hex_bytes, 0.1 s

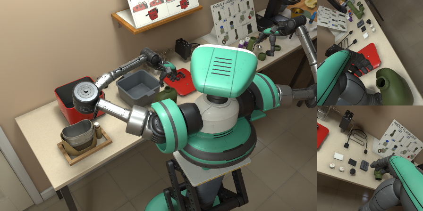R 567 803 1205, 0 100 0, -41 0 91, 96, tips 15 -12 123, 21 106 124, 4 106 125, -13 107 122, -28 104 102. L 72 897 1030, 0 100 0, -74 0 -67, 52, tips 15 -14 124, 21 -81 125, 4 -81 125, -13 -81 122, -27 -83 109. Base. Camera 1985, 2 72 70, 100 -3 0

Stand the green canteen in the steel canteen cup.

8008008008008008000008008008008008008008008008008008008008008008007F9801801800801798765800800800800800800800800800800800800800800800800800800
